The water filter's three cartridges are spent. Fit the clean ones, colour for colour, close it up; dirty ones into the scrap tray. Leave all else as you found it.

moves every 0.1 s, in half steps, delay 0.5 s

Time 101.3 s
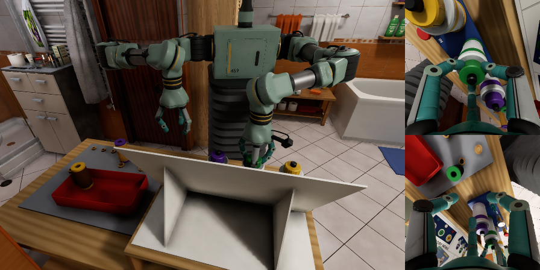C533 R475594407500600500596500528061t500462646i534520647m466519647e416541447 L539610378501600500483500402037t500525644i524490645m476484645e600543411

L491494504498346501500t500475488i467515480m531521481
L491494504498346501500t500491497i487504496m512507496
L492494501500354500500t500501500i501500500m500499500
L494494501500394500500t500501500i502498500m499498500
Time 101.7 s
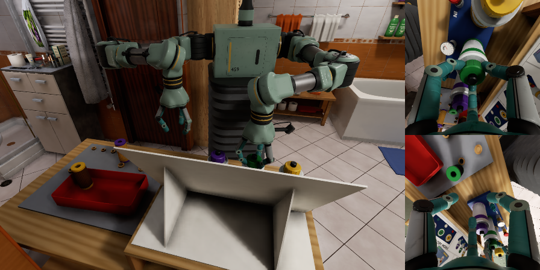C533 R475595407500600500596500528061t500462646i534520647m466519647e416541447 L540609378501600501562500421037t500526645i523490645m475486645e601547411

L496496502t500501499i503497500m498497500
L499496503500474500500t500501499i503496500m497497500
Lt500504500i507494501m496497500
Lt500505501i506494501
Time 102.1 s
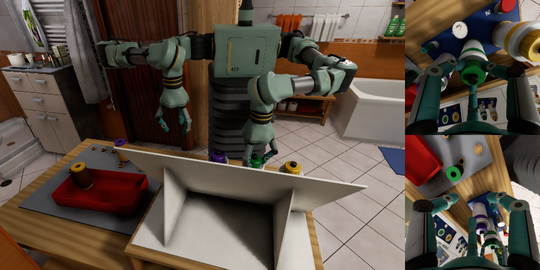C533 R475595407500600500596500528061t500462646i534520647m466519647e416541447 L539609379500600500600500493038t500527645i523491645m474486646e601552412

Lt500506501m498498501
L503498503498508501500t500502501i502497501
L503498503498546501500
L503498503501592502500m499500500
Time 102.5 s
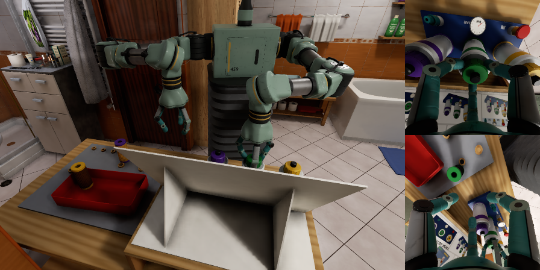C533 R474595407500600500596500528061t500462646i534520647m466519647e416541447 L538609378500600501593500538046t500532645i526488645m472484646e600554412

L503498501501628502500
L503498501500644500500
L502498504500650500500
L502496504500652500500
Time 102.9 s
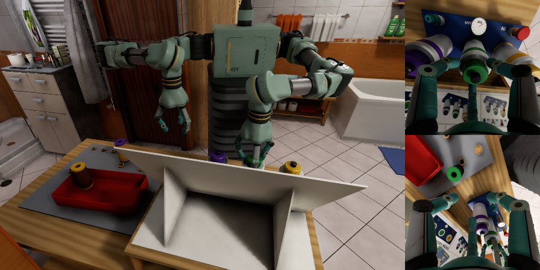C533 R474595407500600500596500528061t500462646i534520647m466519647e416541447 L538609379500600501592500539058t500538646i531483646m469481647e600554412

L502496504500652500500
L503496501501652502500
L503496501501654502500
L503498503500654500500
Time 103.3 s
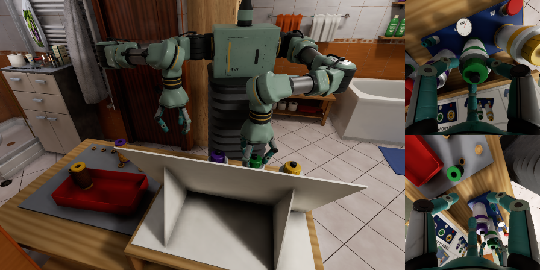C533 R475595407500600500596500528061t500462646i534520647m466519647e417541447 L538609379500600501598500482058t500537647i532482647m468482647e601551411

L503498503500654500500
L502498504500654500500e492484501
L502496504500654500500
L503496503501652502500
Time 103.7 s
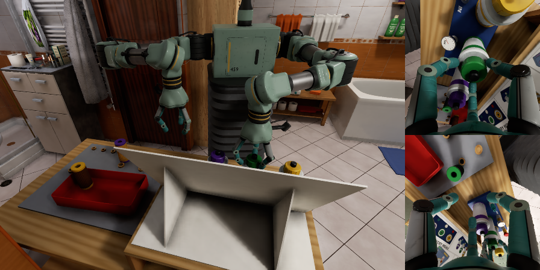C533 R474595407500600500596500528061t500462646i534520647m466519647e417541447 L538609379500600501554500416058t500537647i532482647m468482647e600545411

L503496503501652502500
L503496503501652502500
L503498503500654500500
L502498504500654500500
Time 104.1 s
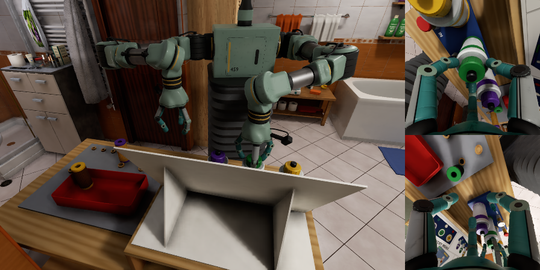C533 R475595407500600500596500528061t500462646i534520647m466519647e417541447 L538609379501600500473501404058t500537647i532482647m468482647e599541411

L502498504500654500500
L502496504500654500500
L503498503501654502500
L503496503501654502500t500496500i496502500m504502500
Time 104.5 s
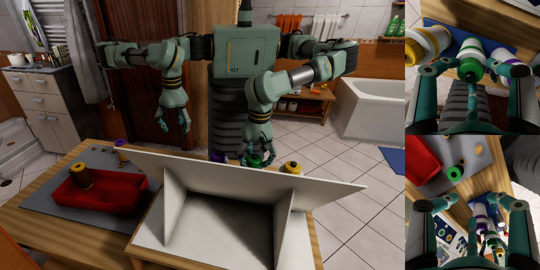C533 R474595407500600500596500528061t500462646i534520647m466519647e417541447 L538609379501600500411500455058t500537647i532482647m468482647e599538412

L503498501501654502500t500488500i490506500m510506500
L503498501500646500500t500491498i488507497m512507497
L501500502500606500500t500479492i474515487m527515487
L500500504500562500500t500472484i463521473m538521473
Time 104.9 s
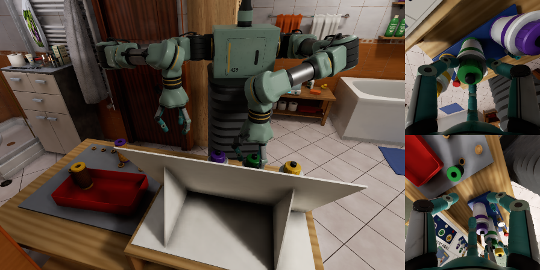C533 R474595407500600500596500528061t500462646i534520647m466519647e417541447 L538609379501600499407501537058t500537647i532482647m468482647e599535412

Lt500470482i462522470m542522469
L500498504500502500500i463521472
L502496504500456500500i464520473
L502496504498408501500t500472484m542521470e501514497
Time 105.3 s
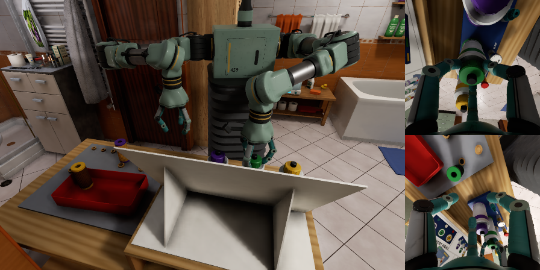C533 R475595407500600500596500528061t500462646i534520647m466519647e417541447 L538609378500600500465500594043t500528646i525486647m472485647e598533412

L502494504498372501500
L502494504498354501500
L500494504500348500500
L500494504501346502500
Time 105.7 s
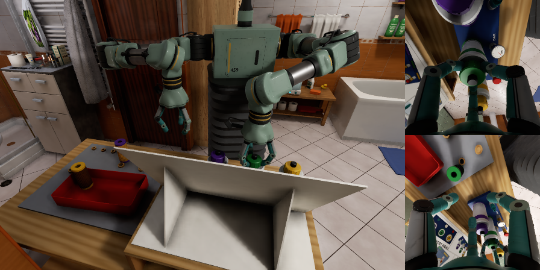C533 R475595407500600500596500528061t500462646i534520647m466519647e417541447 L538610379500600500490500600038t500525644i522488644m473487645e598533412

L501494506500346500500
L501494506498346501500t500473485i462519472m540524470e501526497
L501492506498344501500
L499492507498344501500
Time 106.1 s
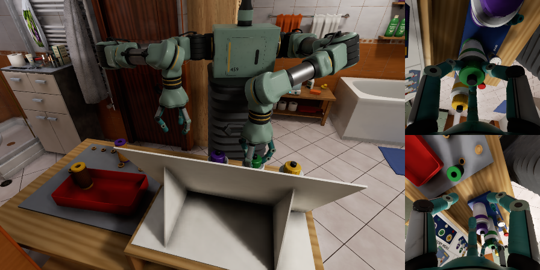C533 R475595407500600500596500528061t500462646i534520647m466519647e417541447 L538610378500600499439501579037t500525644i523488644m474486645e598534412

L500492509500344500500i460517471m538525470
L498492510500346500500
L498492510500346500500
L498492510498346501500
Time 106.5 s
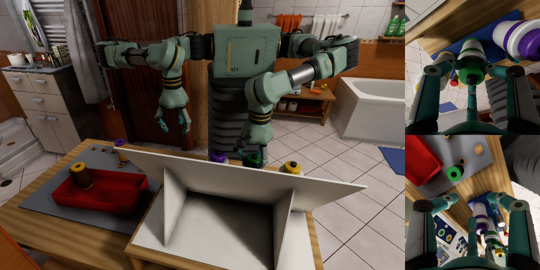C533 R475595407500600500596500528061t500462646i534520647m466519647e416541447 L538609378501600500400501508038t500525644i524489645m476485645e599536412

L496492511498344501500
L495490509498344501500i459516472
L493490510501344502500
L493490508501346502500
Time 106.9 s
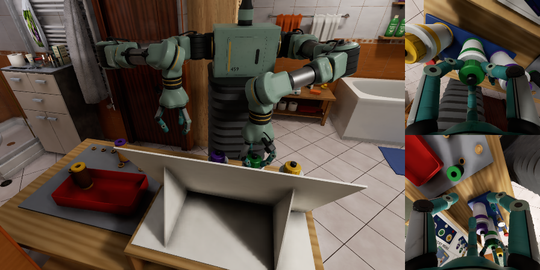C533 R475595407500600500596500528061t500462646i534520647m466519647e416541447 L539609378501600500428501431038t500525644i524489645m476485645e599540411

L493490508500346500500
L493490508500346500500t500471484i459514472m537524471e494532501
L492490506500346500500e492536501
L492490506498346501500
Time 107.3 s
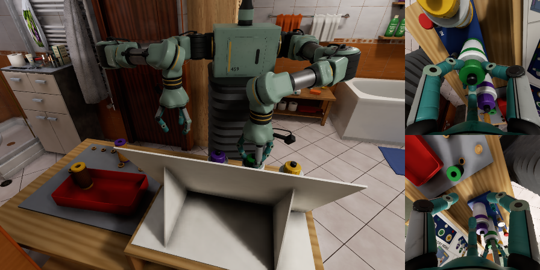C533 R475595407500600500596500528061t500462646i534520647m466519647e416541447 L539609378501600500503500400038t500526644i524489645m476486645e600543411

L493488503498346501500
L493490503498354501500
L495490502500392500500i462515473m540521471
L501496502500436500500t500472485i465518474m543520470
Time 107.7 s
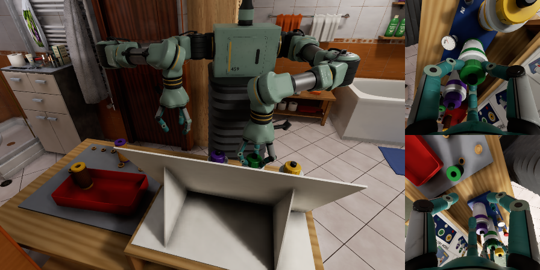C533 R475595407500600500596500528061t500462646i534520647m466519647e416541447 L539609378500600501576500435038t500526644i524489645m475487645e601547411

hold
L505496502t500473485i467520474m544519470
hold
Li467520474m545519469
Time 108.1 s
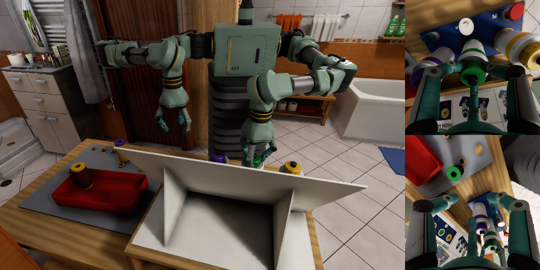C533 R475595407500600500596500528061t500462646i534520647m466519647e416540447 L538608379500600500599500512038t500525644i520486644m471489645e600552412

L502494504
L502484504
L502466504
L503436503
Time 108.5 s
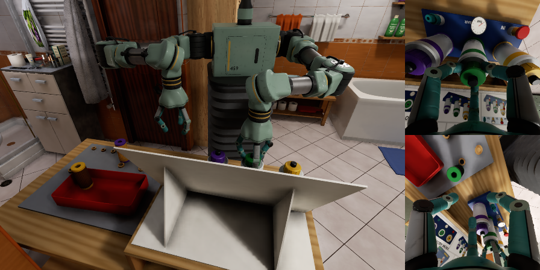C533 R474595407500600500596500528061t500462646i534520647m466519647e416540447 L538608378500600500592500539038t500525644i519485644m471489645e600553412

L503404503i466521474m545518468
L502376504
R503496503 L502356505
R513498499 L511352510
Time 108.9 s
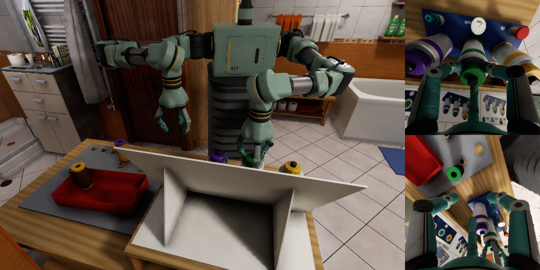C533 R474595407500600500596500528061t500462646i534520647m466519647e416540447 L538608379500600500592500539038t500525644i520486644m471488645e600553412

R525498493 L529360520
R552500479 L563396542e556444512
R577502467 L594434563e594472515
R603506456 L619468578
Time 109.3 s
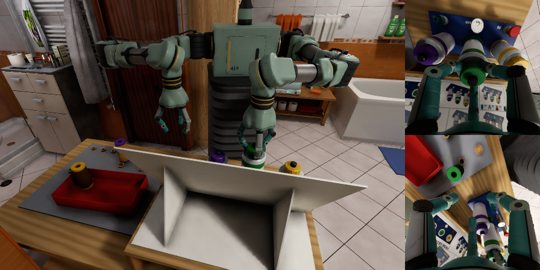C533 R475595407500600500596500528061t500462646i534520647m466519647e416540447 L538596379500600500592500539037t500525644i521487644m472487645e600545411

R621504448 L630480584
R630506444 L633486587
R632508443 L632488590502500499500
R633508445500500500500 L631490590
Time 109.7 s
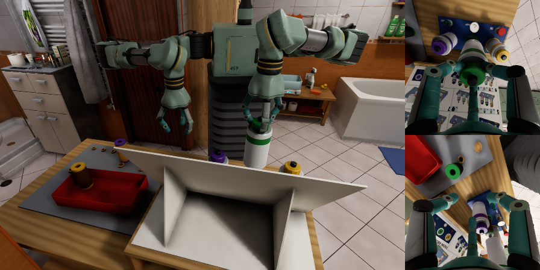C533 R477595406500600500596500528061t500462646i534520647m466519647e419540444 L541574381500600500592501539037t500525644i521487644m473487645e603530413

R632508443 L628490589
R634508442 L622492586
R632508443 L611492577
R623506447 L587494562
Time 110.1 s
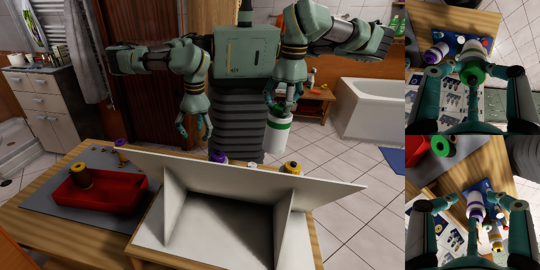C533 R495596398500600500596500528061t500462646i534520647m466519647e432542430 L560570393499600499592501539037t500525644i521487644m473487645e624530417

R608506453 L562494545
R583504465 L532494527t499473486m544519468
R556502477
R529500487 L501496506
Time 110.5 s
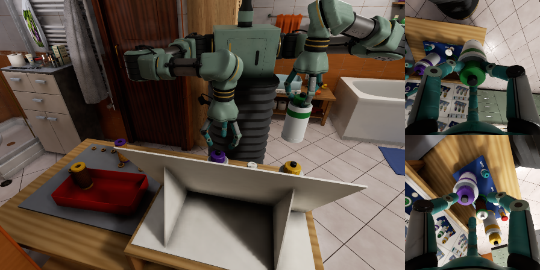C533 R516598388500600501596500528061t500462646i534520647m466519647e452543418 L580569407499600500592501539037t500525644i521487644m473487645e644531425

R513498494
hold
hold
hold
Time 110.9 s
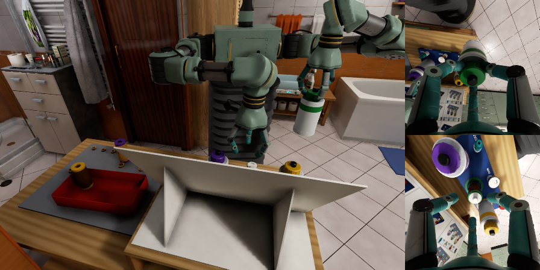C533 R534599381499600501596500528061t500462646i534520647m466519647e471543412 L592569415499600500592501539037t500525644i522488644m473487645e656532433

hold
hold
Lt499474486i463518473m543521467
hold
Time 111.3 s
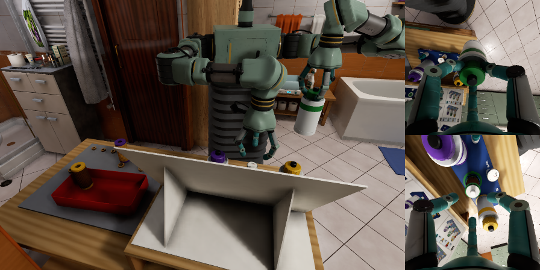C533 R538599379500600500596500528061t500462646i534520647m466519647e476543411 L592568416500600500592500539037t500525644i523488645m474486645e656531433

hold
R495498504 L495496502
L493496503
R493498503
R495498502
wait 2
R499506503t500501500i499499500m501499500
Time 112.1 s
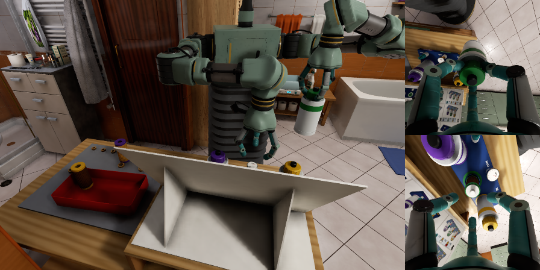C533 R538599379500600500596500528061t500462646i534520647m466519647e476543411 L592568416500600500592500539037t500525644i523488645m474486645e656531433

R499518503t500503500i495497499m505497499
R501540502t500511498i486492496m514492496 Li462517473m543522466
R501560502t500504500i494497499m506497499
R503576501t500498501i503501501m497502501
R501586502i507504502
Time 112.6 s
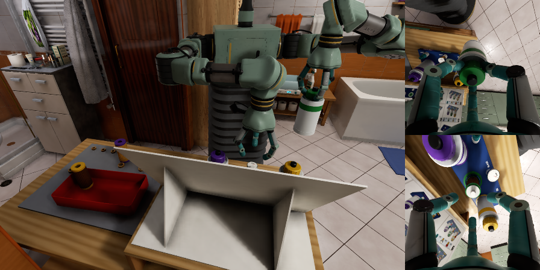C533 R538599379500600500596500528061t500462646i534520647m466519647e475543411 L592568416500600500592500539037t500525644i523488645m474486645e656531433

R501584502 Lt499475487
R499578503t500505500i497498501m503498501
R499560503t500509500i491495500m509495500
R497544503t500504499i496498499m504498499
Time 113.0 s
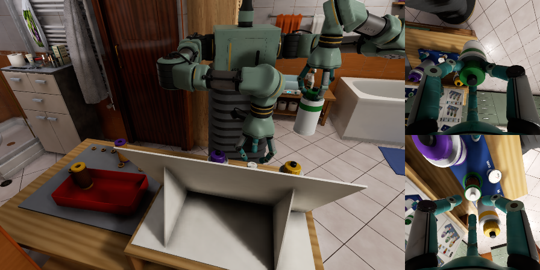C533 R538606379500600500596500528043t500469646i525515645m475514645e475547411 L592568416500600500592500539037t500525644i523488645m474486645e656531433

R499524503t500511497i486492495m514492495
Rt500518493i478487489m522487489
Rt500523490i473484485m527484485
hold
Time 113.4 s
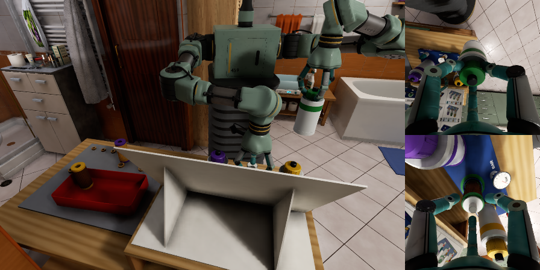C533 R539620378500600501596500528052t500466647i529517647m470517647e476556411 L592569416500600500592500539037t500525644i523488645m474486645e656531433

hold
R496498502t500520491i474486486
R496488502
R496472502
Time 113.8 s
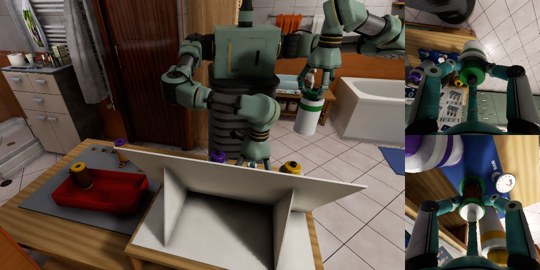C533 R539624378500600500596500528038t500473646i523513645m477513645e477559412 L592568416500600500592500539037t500525644i523488645m474486645e656531433

R496440502 Lt499475487i462516473m543523465
R491408504
R475382507
R456368509 Lt499475487m543522466
R438364508
R426364511
R417368511
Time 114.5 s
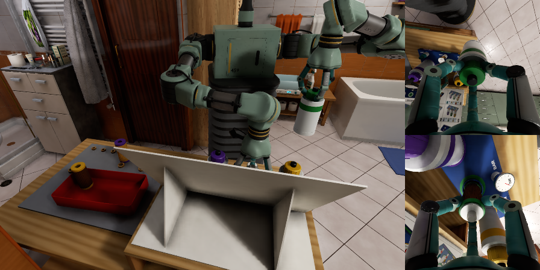C533 R539621378500600500596500528037t500473645i523513645m477514645e476557411 L592569415500600500592500539037t500525644i522488645m474486645e656531433

R409376512
R392406513
R374442517
R357476518
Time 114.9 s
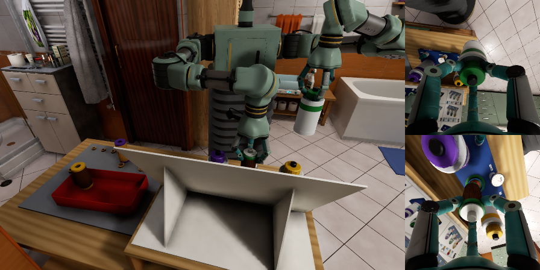C533 R533602379500600500596500528037t500473645i523513645m477513645e471545412 L592568416499600500592500539038t500525644i522487645m473487645e656531433

R351496519
R349514520
R352526518
R354536517
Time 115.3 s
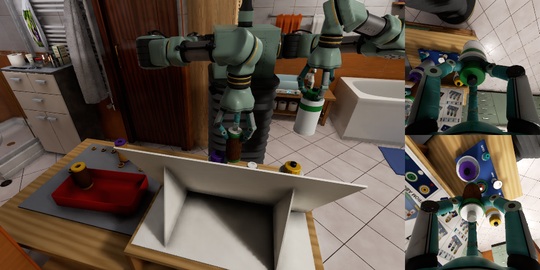C533 R520583380500600500596500528037t500473645i523513645m477513645e459532416 L592568416500600500592500539038t500525644i522487645m473487645e656531433

R355540519
R357542518 Lt499475488
R355544519
R357544518
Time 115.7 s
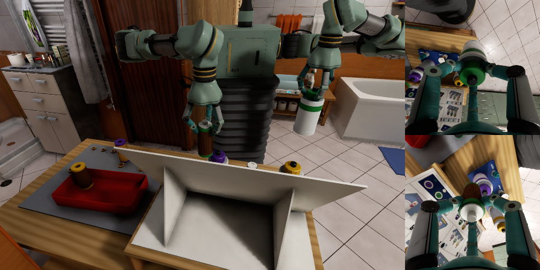C533 R497581382500600500596500528037t500473645i523513645m477513645e441530425 L592568416500600500592500539038t500525644i522487645m473487645e656531433

R357542518
R357542518 Lt499475487m544521465
R357542518
R357542518
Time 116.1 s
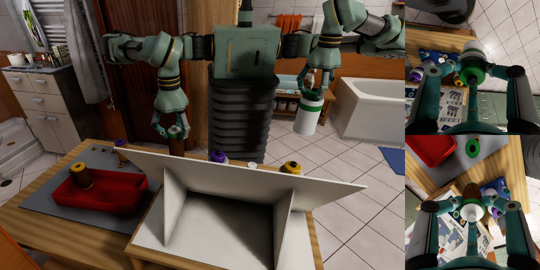C533 R474587384500600500596500528037t500473645i523513645m477513645e426534436 L592568416500600500592500539038t500525644i522487645m473487645e656531433

R357542518
R357542518
R357542518
R366540519
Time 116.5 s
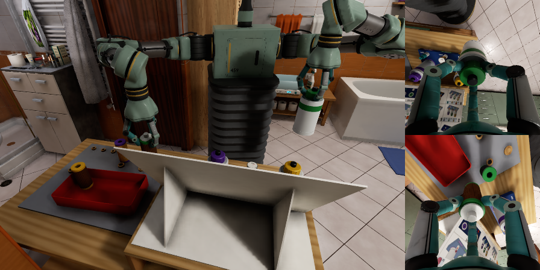C533 R451595386501600500596499528037t500473645i523513645m477513645e416539448 L591568416500600500592500539038t500525644i522488645m473487645e656531433

R380534517i474487486m527486485
R410526514
R437516511
R466506507
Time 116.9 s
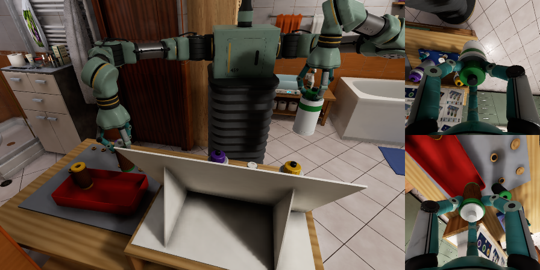C533 R428602388501600500596499528037t500473645i523513645m477513645e410542457 L591568416500600500592500539038t500525644i522488645m474487645e656531433

R483500506 Lt499475488i463516474m544521466
hold
R499496503
Lt499475488
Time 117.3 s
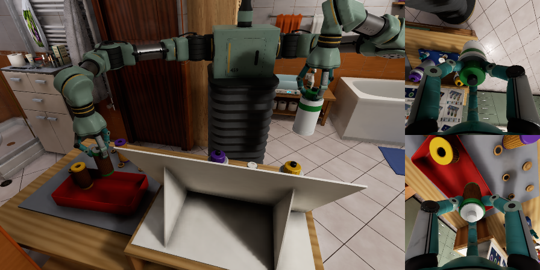C533 R408609390501600501596499528037t500473645i523513645m477514645e408545460 L591568416500600500592500539038t500525644i522488645m474487645e656531433

Lt499475488
Lt499475488
Lt499475488
Lt499475488
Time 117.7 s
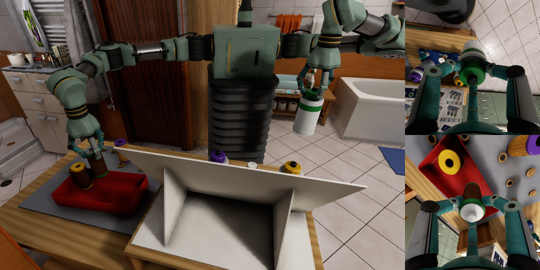C533 R403610390500600500596500528037t500473645i523513645m477514645e408545461 L591568416500600500592500539038t500525644i522487645m474486645e656532433

Lt499475487
R505494502 Lt499475487
R507494501 Lt499475487
Lt499475487
R505494502 Lt499475487
Lt499476487
R503494503 Lt499476487
Lt499476487
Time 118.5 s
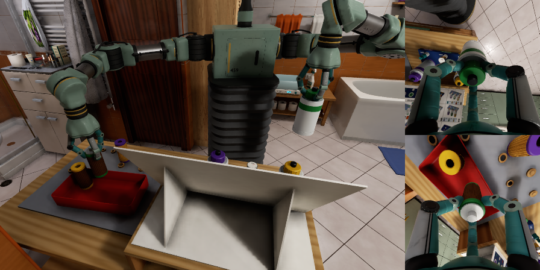C533 R403610390500600500596500528037t500473645i523513645m477514645e408546461 L591568416500600500592500539038t500525644i522487645m474486645e656531433

Lt499476488m544521466
R503496503 Lt499476488
R503504503 Lt499476488
R503516503 Lt499476488
R504540505 Lt499476488
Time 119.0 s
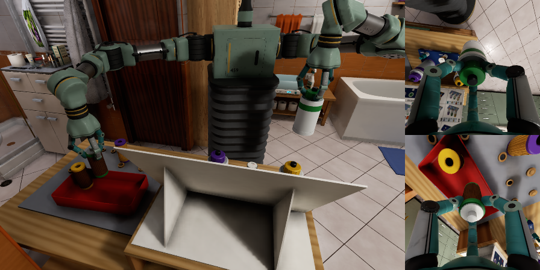C533 R403610390500600500596500528037t500473645i523513645m477514645e408545461 L591568416500600500592500539038t500525644i522487645m474486645e656531433

R504560505 Lt499476488
R504576505498500501500 Lt499476488
R503578503 Lt499476488
R503566503 Lt499476488
R503548503 Lt499476488
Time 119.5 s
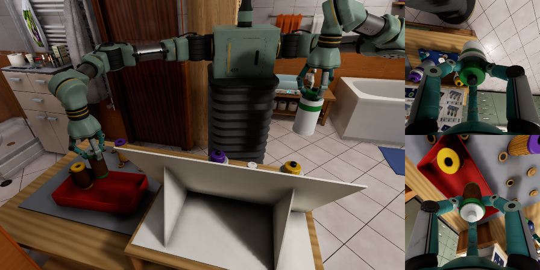C533 R404612390500600500596500528037t500473645i523513645m477514645e408546461 L591568416500600500592500539038t500525644i522487645m474486645e656531433

R503532503 Lt499476488
R502522504t500515494i480490491m521489490 Lt499476488
R502514504t500505498i493496497m507496497 Lt499476488
Rt500499500i501500500m499500500 Lt499476488
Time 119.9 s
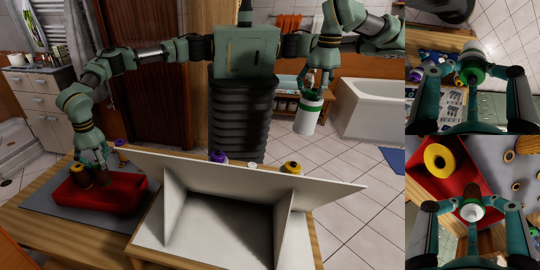C533 R404624390500600500596500528037t500473645i523513645m477514645e408550460 L591568416500600500592500539038t500525644i522487645m474486645e656531433

Rt500498500i502501500m498501500 Lt499476488
Rt500497500i502502500m498502500 Lt499476488
Rt500496500i503502500m497502500 Lt499476488
Lt499476488
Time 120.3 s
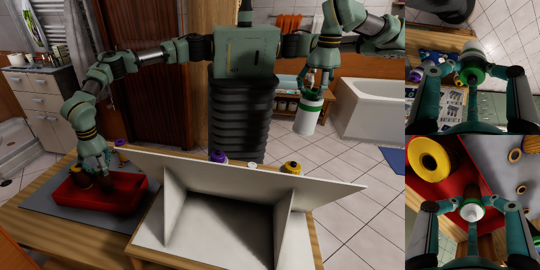C533 R404630390500600500596500528038t500473645i523514645m477514645e409553459 L591568416500600500592500539038t500525644i522487645m474486645e656531433

Ri503502500 Lt499476488
Rt500498501i503502501m498501501 Lt499476488
Rt500498501m498501501 Lt499476488i464516475
R503488501t500498501i502501501m498501501 Lt499476488
